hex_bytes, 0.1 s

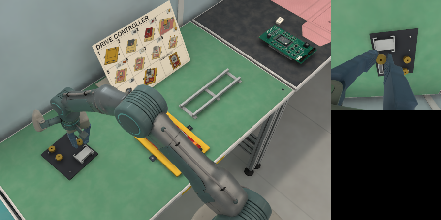R -332 1205 746, -4 100 -2, -89 -5 -46, 22. Base. Camera 1273, 0 80 60, 100 -1 0

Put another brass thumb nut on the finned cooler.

8A470E7D380080079DCDE800800800
